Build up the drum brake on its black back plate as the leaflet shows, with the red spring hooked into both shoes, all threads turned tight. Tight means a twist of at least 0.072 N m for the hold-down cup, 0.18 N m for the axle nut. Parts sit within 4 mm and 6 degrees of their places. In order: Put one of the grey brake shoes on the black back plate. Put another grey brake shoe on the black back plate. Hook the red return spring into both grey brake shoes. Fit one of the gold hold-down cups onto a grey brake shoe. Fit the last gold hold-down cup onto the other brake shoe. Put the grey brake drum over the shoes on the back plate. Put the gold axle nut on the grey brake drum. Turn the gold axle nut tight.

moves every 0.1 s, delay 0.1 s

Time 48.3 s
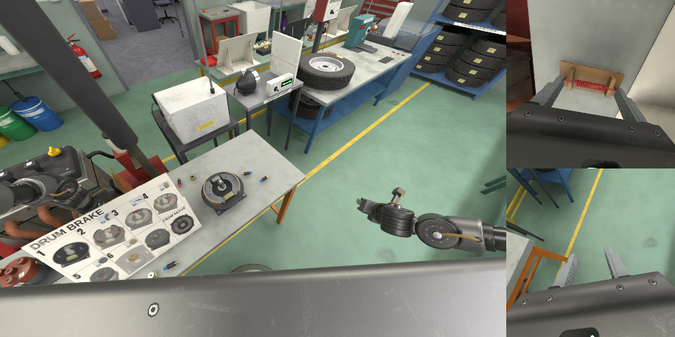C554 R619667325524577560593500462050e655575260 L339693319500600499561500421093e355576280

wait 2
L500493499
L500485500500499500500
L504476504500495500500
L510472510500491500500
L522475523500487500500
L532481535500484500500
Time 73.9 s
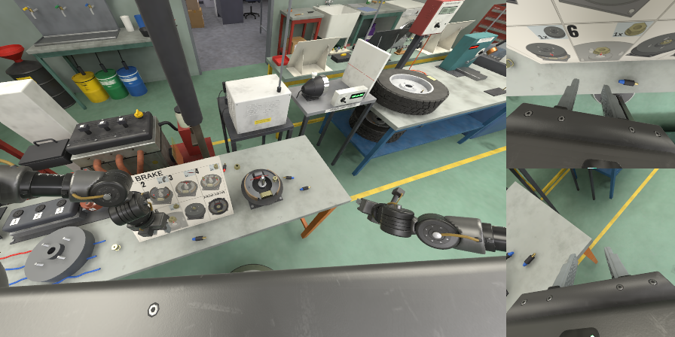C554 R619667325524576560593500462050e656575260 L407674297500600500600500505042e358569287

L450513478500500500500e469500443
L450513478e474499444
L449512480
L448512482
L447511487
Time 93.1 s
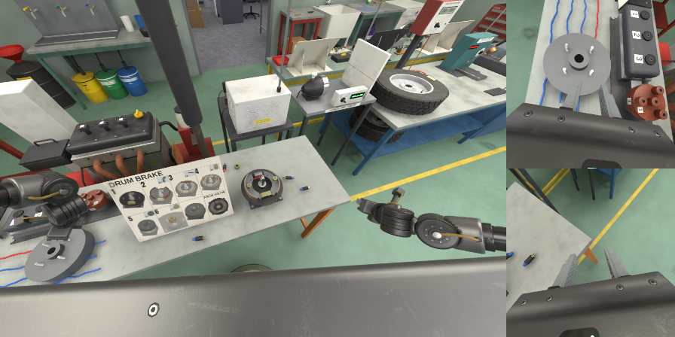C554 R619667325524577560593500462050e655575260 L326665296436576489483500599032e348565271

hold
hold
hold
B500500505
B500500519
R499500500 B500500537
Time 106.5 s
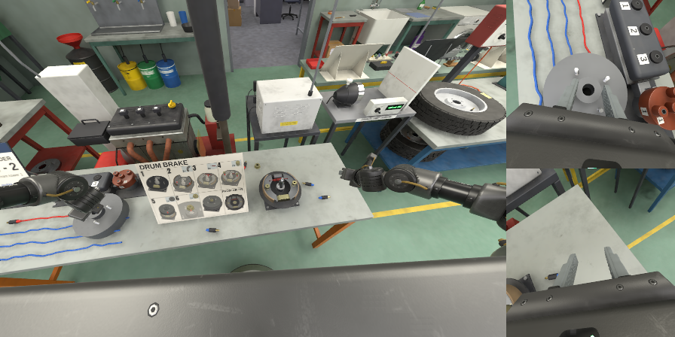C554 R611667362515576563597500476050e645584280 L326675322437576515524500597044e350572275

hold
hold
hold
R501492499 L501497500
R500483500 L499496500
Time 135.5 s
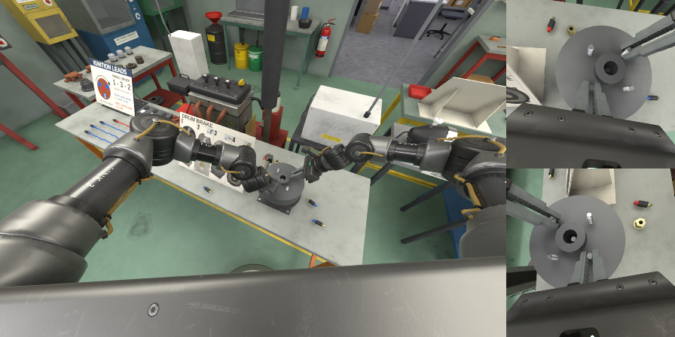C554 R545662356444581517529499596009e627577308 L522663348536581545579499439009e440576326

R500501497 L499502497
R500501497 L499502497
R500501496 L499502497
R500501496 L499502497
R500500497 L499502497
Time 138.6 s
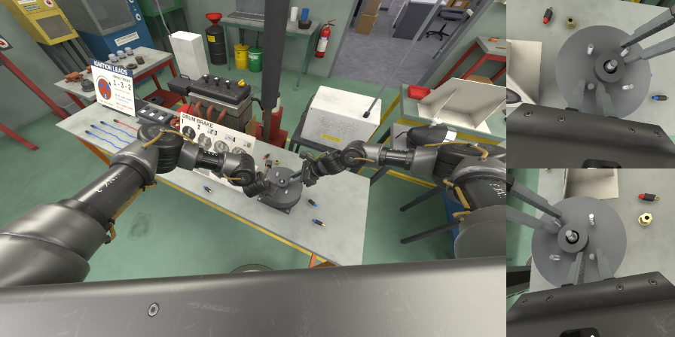C554 R545670356444581517528500596022e625582309 L522670349536582545579499439022e441582325

R499479499 L500480499
R499477499 L500476499
R500479499 L500478500
R501484500 L500484500
R500490500 L500490500
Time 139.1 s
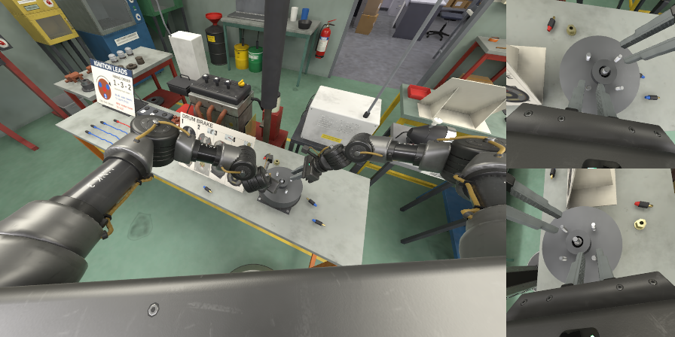C554 R545661356444581517528499596022e627577309 L523661349536581546579499439022e440576327

R499494500
L500498500
hold
L500499500
hold
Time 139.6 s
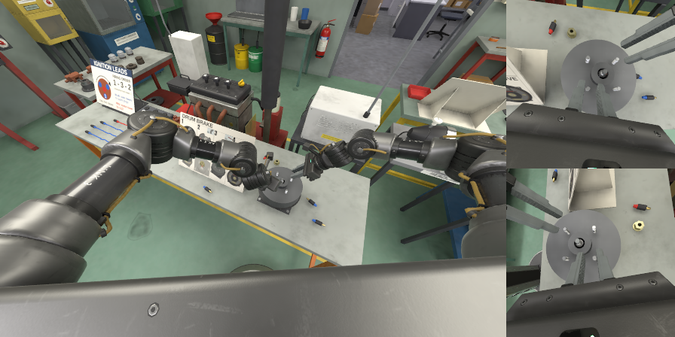C554 R545658356444581517528500596022e628575309 L522659349536582545579499439022e440575327

hold
hold
R500500501
R500501502
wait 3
B502500502
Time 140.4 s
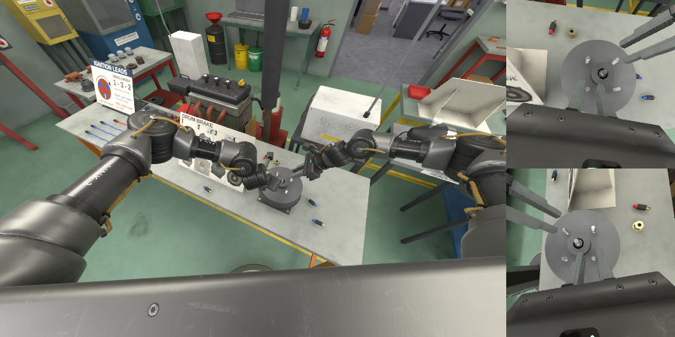C554 R545659356444581517528500596022e627575309 L523659349536582545579499439022e440575327

B509500514
B520501532
L497501503 B528501546
R495503506 B531501548
B528501543
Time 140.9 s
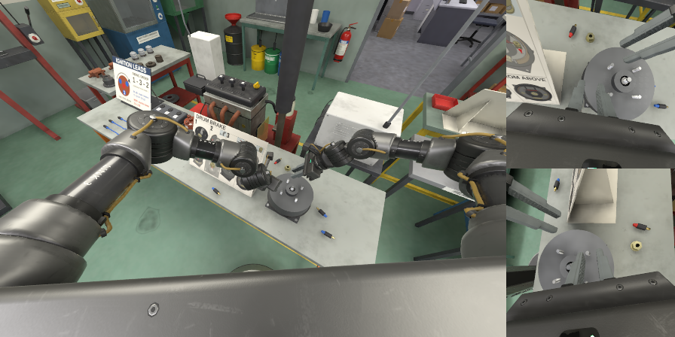C554 R545659356444581517528500596022e627575309 L522659349536582545579499439022e440574326

B517501529
R503497495
R505496491 L504496492
hold
hold
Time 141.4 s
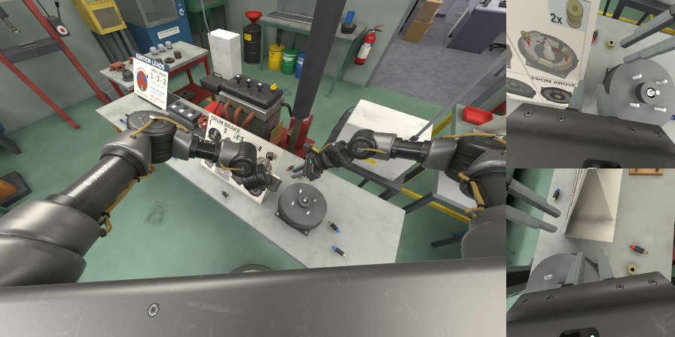C554 R545659356444581517528500596022e627575309 L522659349536582545579499439022e440574327

hold
hold
hold
hold
hold
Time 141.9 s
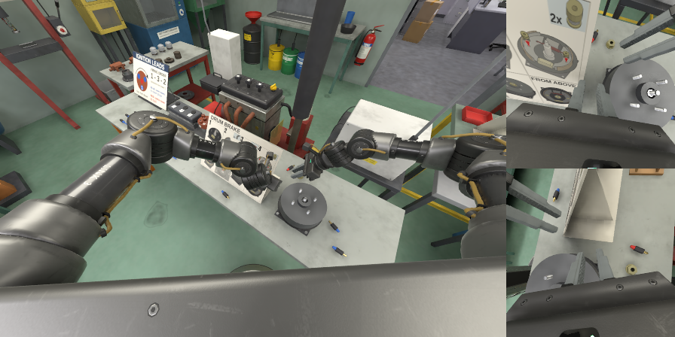C554 R545659356444581517528500596022e628575308 L523659349536582545579499439022e440574326

hold
hold
R502498505498501497528 L491498502500497500500
R506495508497502494500 L482493501501494500500
R512503514496503490500 L470487501502490499500
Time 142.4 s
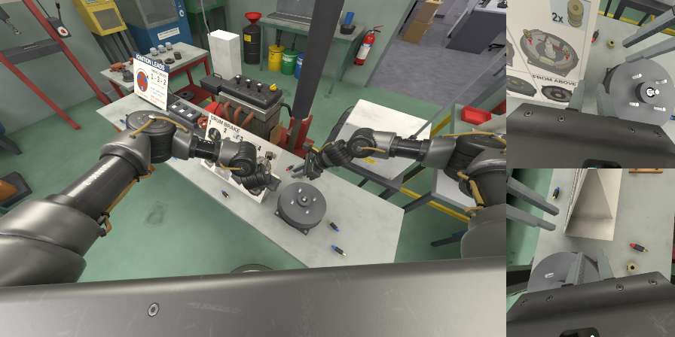C554 R546658357447583516529501596032e626574310 L519657349534581547581500442022e438574327

R517517519494504487500 L460485501503488499500
R519527522493504485500 L455485502503486499500
R519529523493504484500 L456488503503486499500
R519531522494504484500 L463494503502488499500
R520531522494505484500 L471499501502491499500e485499498
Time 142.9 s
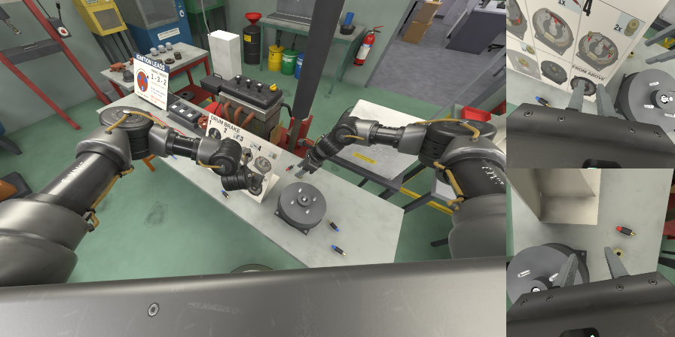C554 R556670368470595508536503593050e612574321 L500651350524578557592500461022e426572327

R520531520495505484500 L481505500502493500500
R518530520495505484500 L489508500502495500500
R516527517496504486500 L495508500501497500500
R512521514497503489500 L498506501501498500500
R510515510498503492500
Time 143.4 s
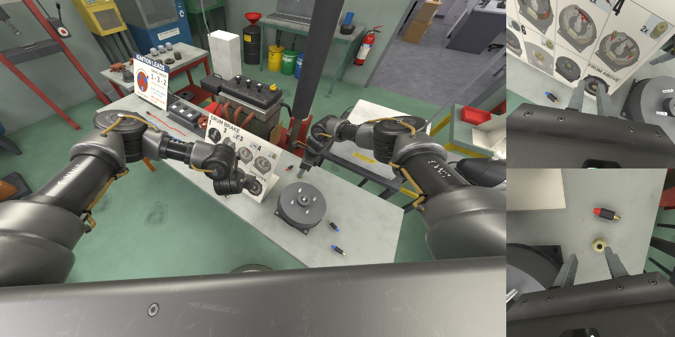C554 R564684377493600501544502590050e589580329 L494654350520577561595500468022e424574326

R507511507499502493500
R505506504
R502503502500500498500
hold
R500501501500500499500
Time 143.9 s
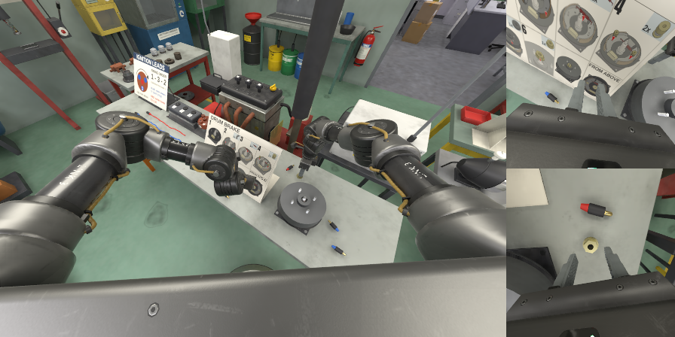C554 R566687379499600500545500589050e580583330 L494654350520576561595500469022e424574326

R500500501
hold
hold
R500506500500499500500
R500513500500498500500
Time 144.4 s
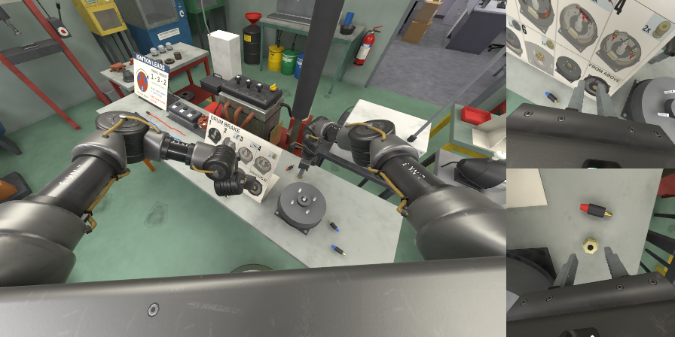C554 R566688380500600500545500589050e579584330 L494654350520576561595500469022e424574327

R499519500500497500500
R499520500
R499517500
R500512500
R499507500
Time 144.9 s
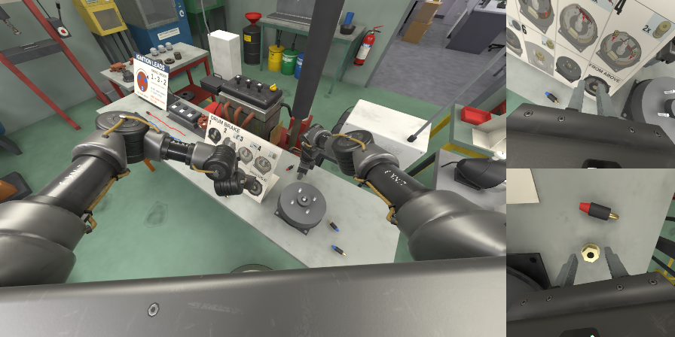C554 R566696380500600500543500590050e570592327 L494654350520576561595500469022e424574326

R500505500
hold
hold
hold
R500500500500499500464
hold
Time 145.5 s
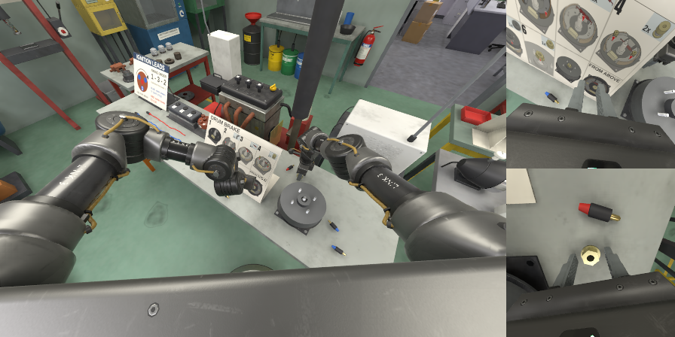C554 R566697380500600500543500590050e567594327 L494654350520576561595500469022e424574326

hold
hold
hold
hold
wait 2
R500493499
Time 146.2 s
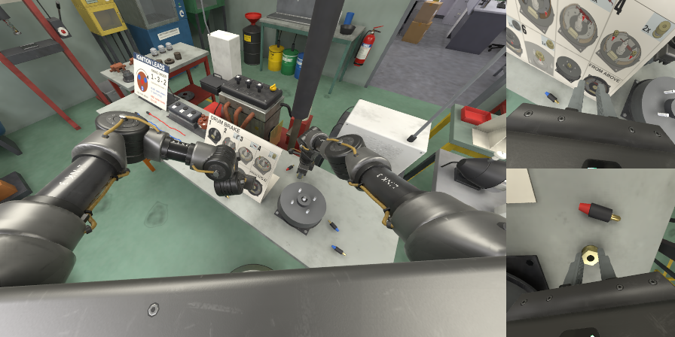C554 R566697380500600500542500591026e567594327 L494654350520576561595500469022e424574326

R500485499
R501473501500501500500
R500464499
R500453497
R498448491
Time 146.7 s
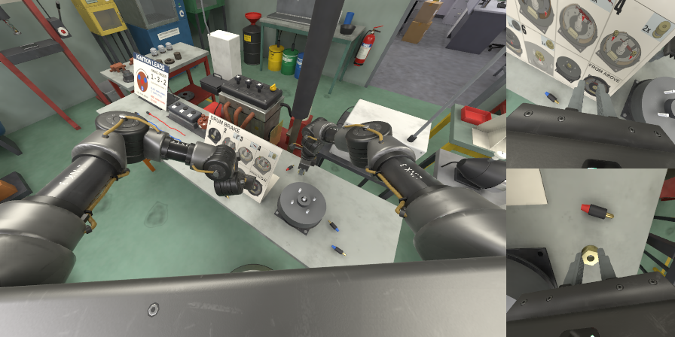C554 R566683379501600500543499591026e582580330 L494654350520576561595500469022e424574326

R496451479500501501500
R493457466
R492465455499501500500
R491472451
R490479448499501500500
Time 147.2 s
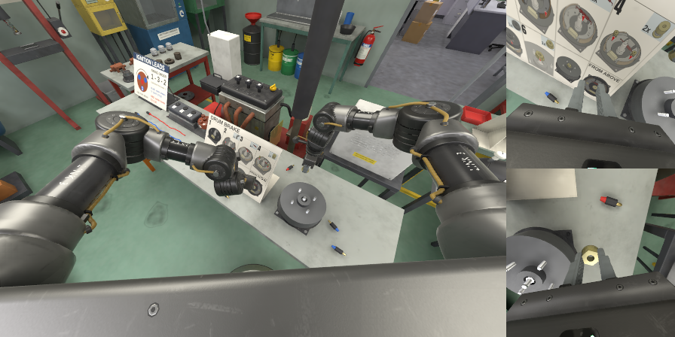C554 R562663363500600501544499590026e603567327 L494654351520576561595500469022e424574327

R488482446
R488485446499501500500e513489495
R489487446498501500500e508484498
R491493451e505489499
R493499461499501500500
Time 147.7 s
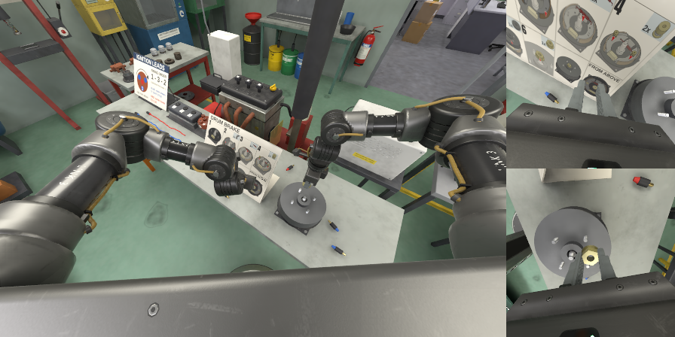C554 R557656338500600501545499589026e610562324 L494654351520576561595500469022e424574327

R495506474499501500500
R497510485
R498510493
R499507497
hold
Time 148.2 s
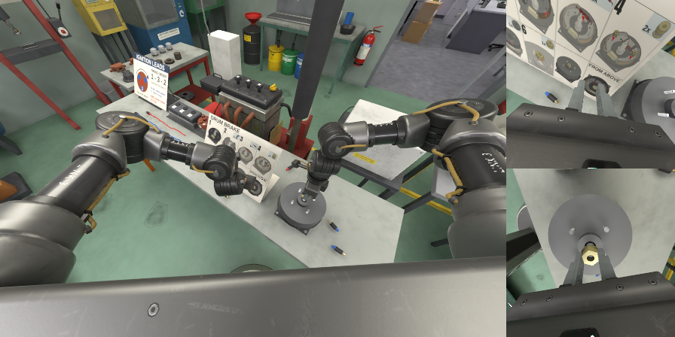C554 R555659330500600500546500589026e610565324 L494654350520576561595500469022e424574326

hold
hold
R500501500
R501503499
R500505499
R500506499
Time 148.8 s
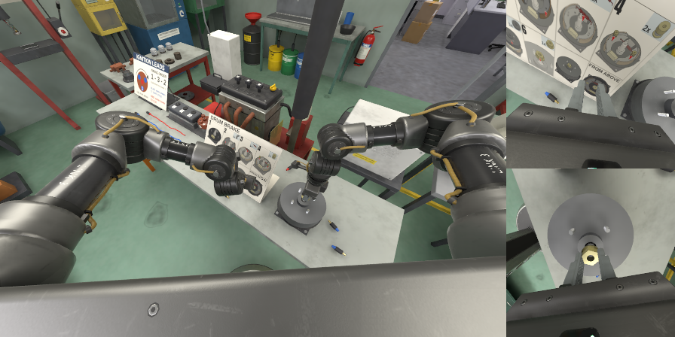C554 R556661330500600500546500589026e610566324 L494654350520576561595500469022e424574326

R500505500
R500505500
R500505500
R500505500
R500505500
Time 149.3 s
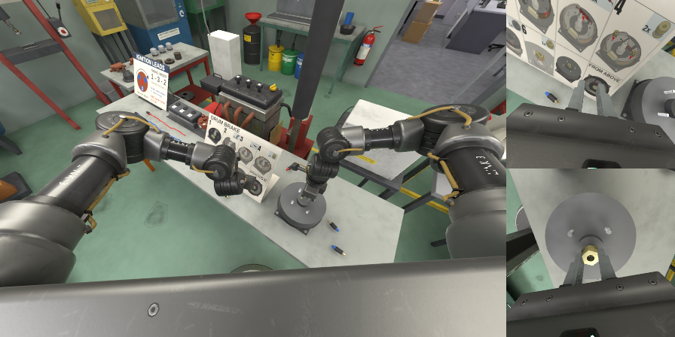C554 R555663330500600500546500589026e610568323 L494654350520576561595500469022e424574326

R500506499
R500505499
R500505499
R501503499
R500499499
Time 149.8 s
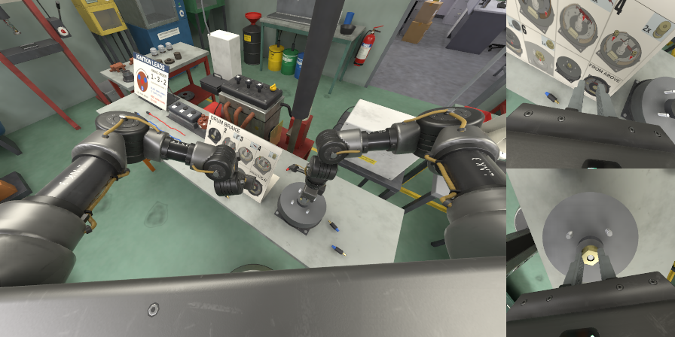C554 R555665330500600500546500589026e609569323 L494654350520576561595500469022e424574326

hold
hold
hold
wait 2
R501499499500521500500
R501499499500542500500
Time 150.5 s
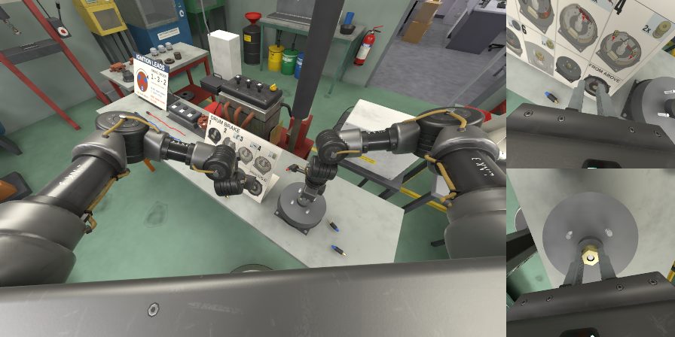C554 R555665330500600500546500589026e609569323 L494654350520576561595500469022e424574326

R501499499500553500500
R501499499500554500500
R501499499500555500500e501502499
R501499499500555500500e499494502
R501499499500555500500
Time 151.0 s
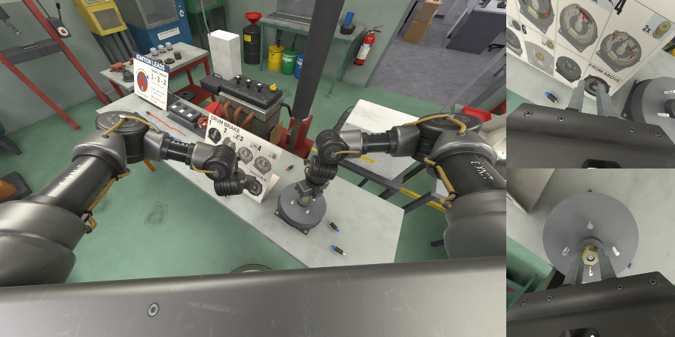C554 R555665330500600500598500517026e610571323 L494654350520576561595500469022e424574326

R501499499500554500500e501499500
R501499499500554500500
R500499499500554500500e502502499
R500499499500555500500e501496501
R500499499500555500500
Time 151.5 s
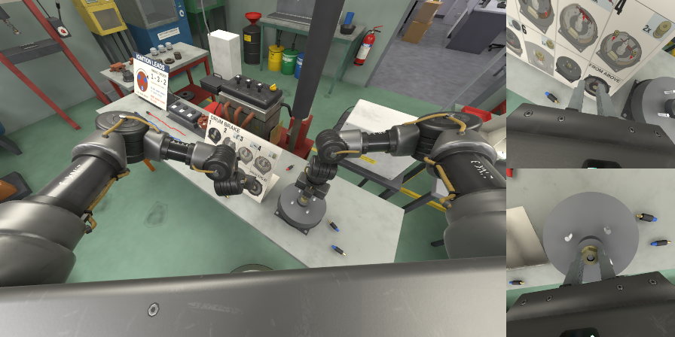C554 R555665330500600500572500431026e610571323 L494654350520576561595500469022e424574326

R500499499500555500500e501499500
R500499499500554501500
R500499499500554500500e502501499
R500499499500554500500e500496501
R500499499500554500500e501495501
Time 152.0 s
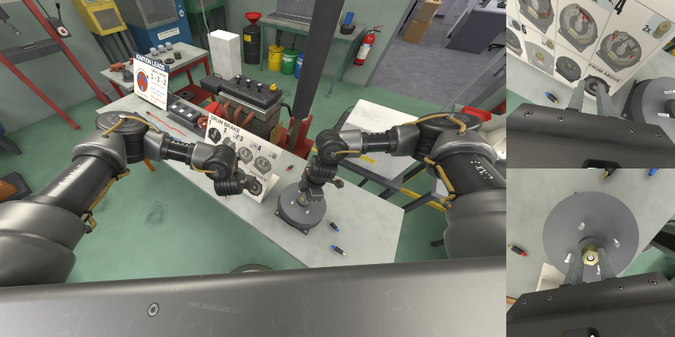C554 R555665330500600500485500401026e610571323 L494654350520576561595500469022e424574326

R500499499500554500500
R500499499500555500500
R500499499500554500500e502504498
R500499499500554500500
R501499499500550500500
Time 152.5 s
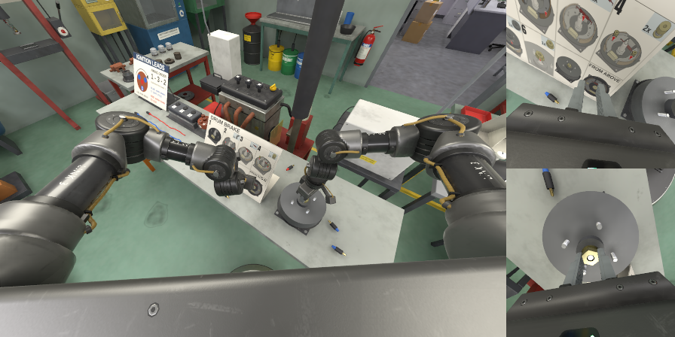C554 R555666330500600500411500454026e610573322 L494654350520576561595500469022e424574326

R501499499500533500500
hold
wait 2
R500500499500500500500
hold
hold
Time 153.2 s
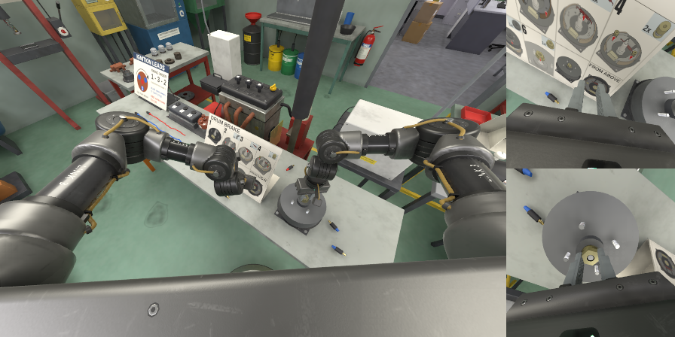C554 R555666330500600500400500491026e611574321 L494654350520576561595500469022e424574326

hold
R500500500500500500500
hold
hold
hold
R500500500500500500512
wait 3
R500500499500494500500e499495502
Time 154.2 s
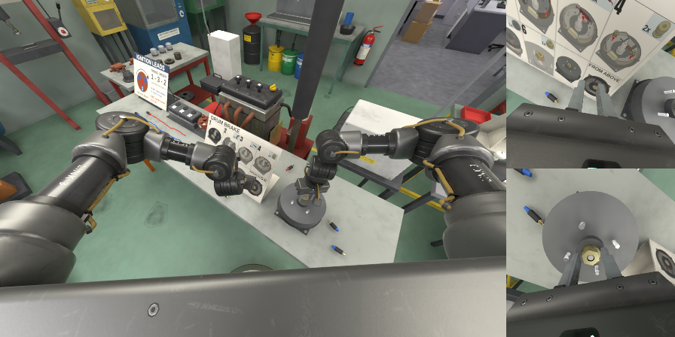C554 R555666330500600500400500491038e610574322 L494654350520576561595500469022e424574326

R500499499500475500500e497487505
R500498500501455500500
R500498500501444500500e498490503
R500499500500443500500
R501500500500442500500e497491503
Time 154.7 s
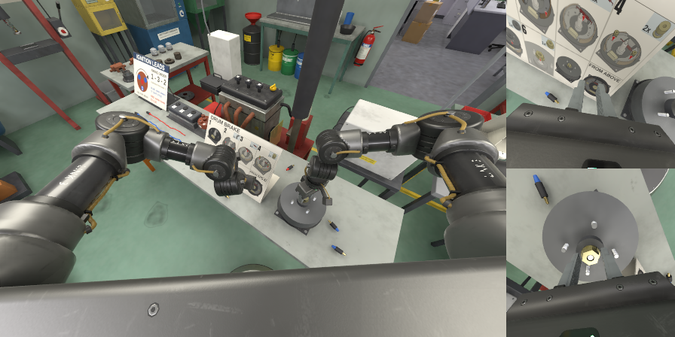C554 R556665330500600500418500443038e610570323 L494654350520576561595500469022e424574326

R501500500500441500500
R500500500500442500500
R499500499500443500500
R499499500500442500500
R500499500500442500500
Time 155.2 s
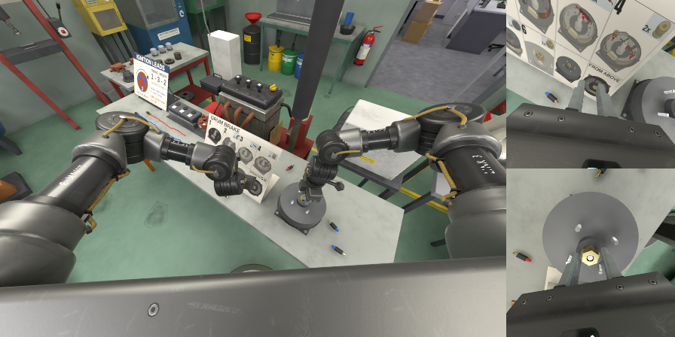C554 R555666330500600500514500401038e608567324 L494654350520576561595500469022e424574326

R500500500500442500500
R500500500501442500500
R500500500501442500500
R500500500500442500500
R500500500500443500500e496492503
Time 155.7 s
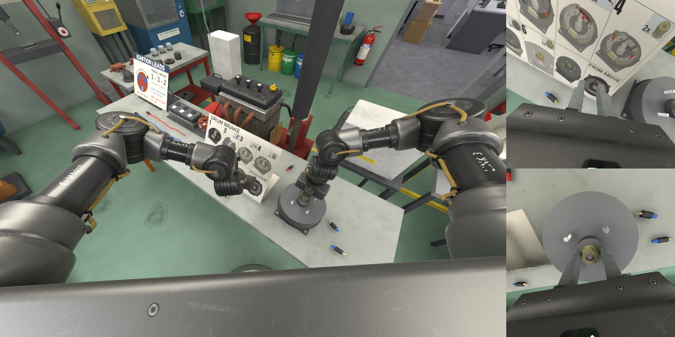C554 R556666330500600500591500459038e607565325 L494654350520576561595500469022e424574326

R500500500500442500500
R500499500500442500500
R500499500500442500500
R500500500500442500500e495492503
R500500499500442500500
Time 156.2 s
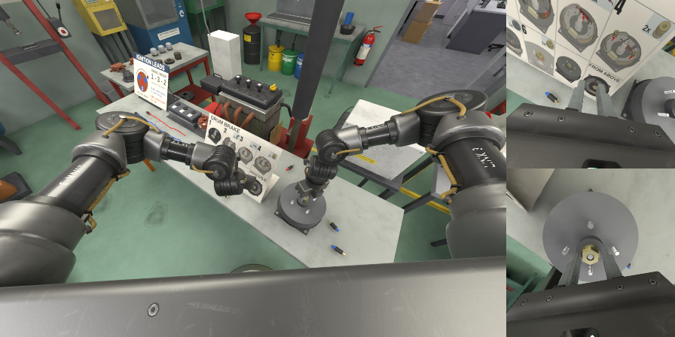C554 R556665330500600500583500555038e605561327 L494654350520576561595500469022e424574326

R500499500500442500500
R500500500500442500500
R500500500500443500500
R500500500500442500500e503502499
R500500500500442500500
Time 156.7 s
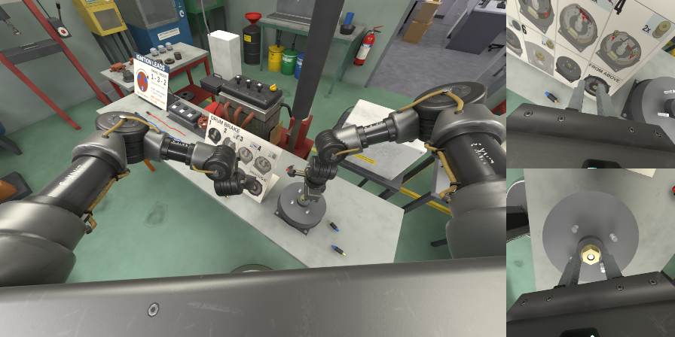C554 R556665330500600500498500600038e604559327 L494654350520576561595500469022e424574326

R500500499500447500500
R500500500500467500500
R500500500500487500500
hold
hold
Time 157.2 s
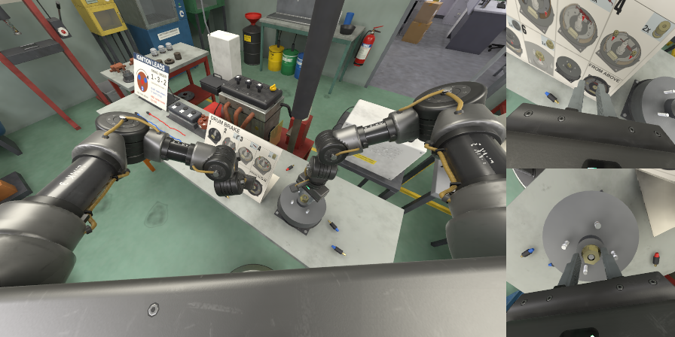C554 R556666330500600500442500581038e604559327 L494655350520576561595500469022e424574326

R500500500500500500476
hold
hold
hold
R500500499500505500500
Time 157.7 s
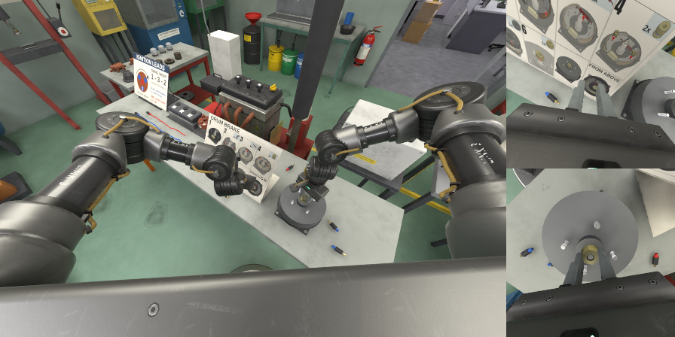C554 R556666330500600500442500581026e604559327 L494655350520576561595500469022e424574326

R500500499500525500500
R500500499500545500500
R500500499500556500500
R500500499500557500500
R500500499500558500500
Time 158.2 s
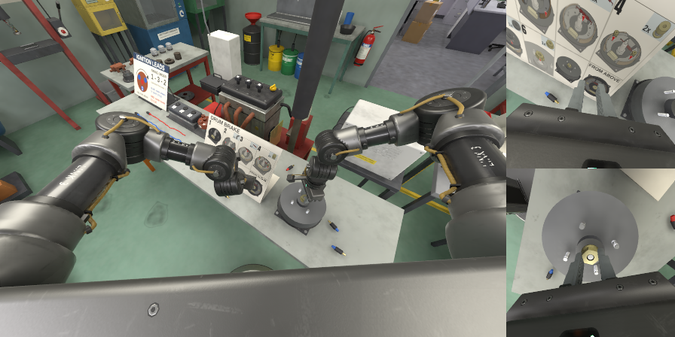C554 R556666330500600500509500600026e606562326 L494655350520576561595500469022e424574326

R500500499500558500500
R500500499500558501500e504506497
R500500499500558500500
R500500499500558500500
R500500499500558500500
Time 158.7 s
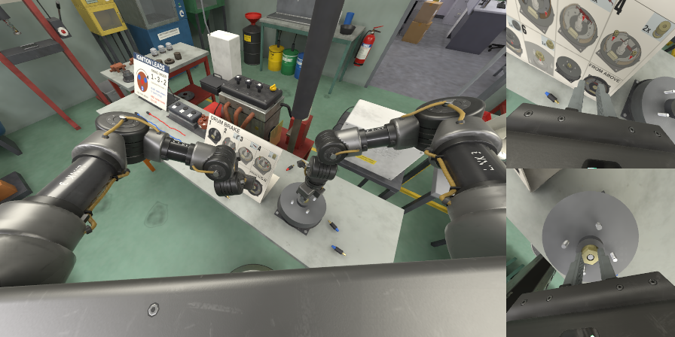C554 R556666330500600500584500554026e607565325 L494654350520576561595500469022e424574326

R500500500500558500500
R500500500500558500500e503505498
R501500500500558500500
R501500500500559500500
R501500500500558500500
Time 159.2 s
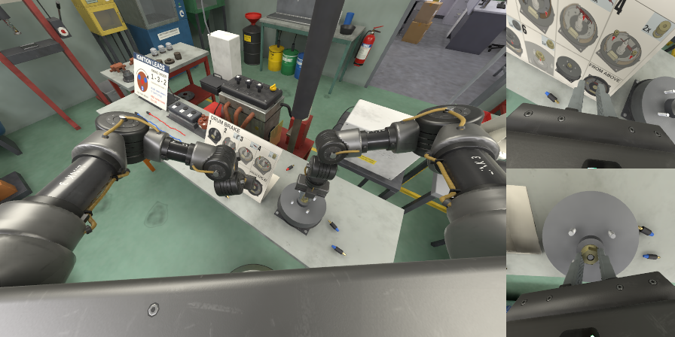C554 R556666330500600500590500457026e609568324 L494654350520576561595500469022e424574326

R501500500500558500500e502504498
R501500499500558500500
R501500499500559500500
R501499499500558500500
R501499499500558500500e499497501
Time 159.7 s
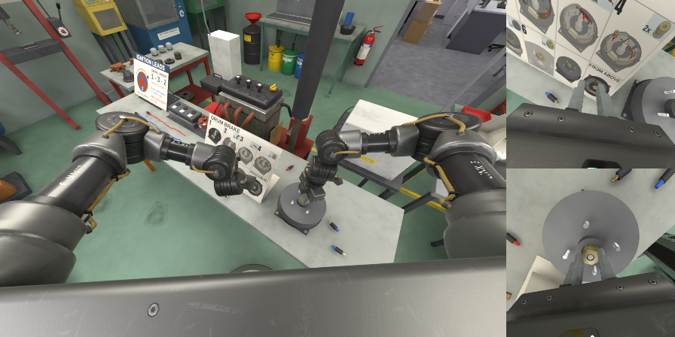C554 R555666330500600500502500400026e610573322 L494655350520576561595500469022e424574326

R501499499500558500500e499494502
R501499499500558500500
R501499499500558500500e503503498
R501499499500559500500
R501499498500559500500
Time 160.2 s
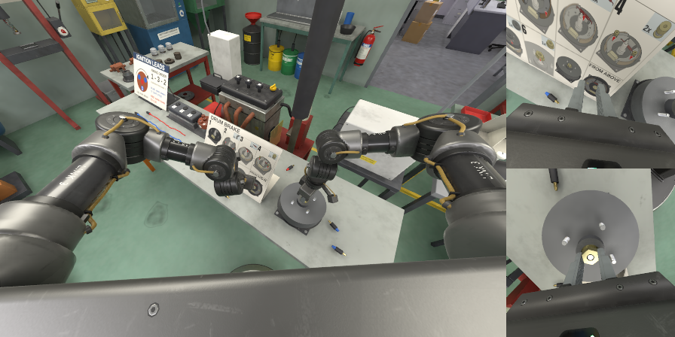C554 R555666330500600500416500446026e610573322 L494654350520576561595500469022e424574326

R501499498500553500500e502504498
R501499498500533500500
R501499498500513500500
hold
hold
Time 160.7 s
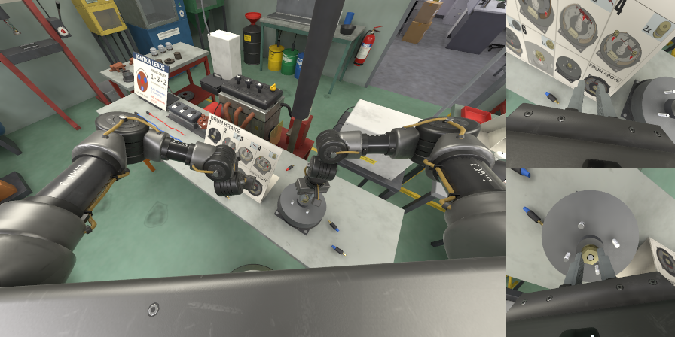C554 R555666330500600500400500493026e611574321 L494654350520576561595500469022e424574326

R500500499500500500500
hold
hold
hold
R500500500500500500500
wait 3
R500500500500500500512
hold
hold
